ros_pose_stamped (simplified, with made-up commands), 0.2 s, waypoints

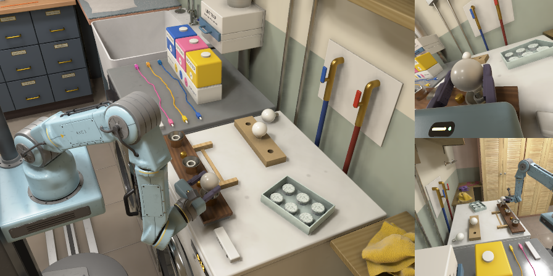R 470 -302 104, 95 23 20, 27 -95 -17, 51. Base. Camera 134 -1005 883, 32 72 -61, 91 -41 0
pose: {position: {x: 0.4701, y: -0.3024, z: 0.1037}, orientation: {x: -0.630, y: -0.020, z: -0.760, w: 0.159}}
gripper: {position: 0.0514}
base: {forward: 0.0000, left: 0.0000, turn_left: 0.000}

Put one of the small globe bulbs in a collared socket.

pose: {position: {x: 0.4700, y: -0.3024, z: 0.0973}, orientation: {x: -0.631, y: -0.019, z: -0.759, w: 0.160}}
gripper: {position: 0.0469}
base: {forward: 0.0000, left: 0.0002, turn_left: 0.000}
